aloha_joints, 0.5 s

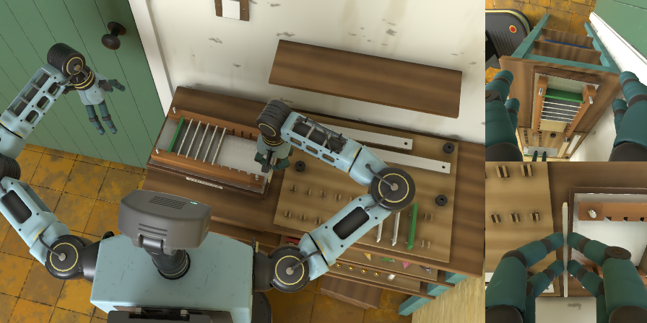R joints 111 57 -100 121 103 -92 -15, 399 -199 132, -1 -2 -100, 22 98 -2, 0, tips 19 -9 130, 19 7 131, -19 7 130, -19 -9 130. L joints 103 54 -88 87 -71 95 35, 512 246 185, -1 -24 -97, 100 -1 0, 112, tips 19 66 131, 19 -66 131, -19 -66 131, -19 66 131. Torso joints 577. Base. Camera -209 -183 1409, 43 5 -90, 5 -100 -3
[1.804, 0.938, -1.538, 1.515, -1.241, 1.661, 0.612, 1.00, 0.019, 0.066, 0.131, 0.019, -0.066, 0.131, -0.019, -0.066, 0.131, -0.019, 0.066, 0.131, 1.932, 1.001, -1.743, 2.105, 1.800, -1.605, -0.263, 0.00, 0.019, -0.009, 0.130, 0.019, 0.007, 0.131, -0.019, 0.007, 0.130, -0.019, -0.009, 0.130, 0.577, 0.000, 0.000, 0.000]

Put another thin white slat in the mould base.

[1.802, 0.940, -1.538, 1.518, -1.240, 1.659, 0.612, 1.00, 0.019, 0.066, 0.131, 0.019, -0.066, 0.131, -0.019, -0.066, 0.131, -0.019, 0.066, 0.131, 1.853, 0.530, -1.725, 1.746, 1.809, -1.518, -0.141, 0.00, 0.019, -0.002, 0.127, 0.019, -0.004, 0.125, -0.019, -0.004, 0.125, -0.019, 0.002, 0.125, 0.578, 0.000, 0.000, 0.000]
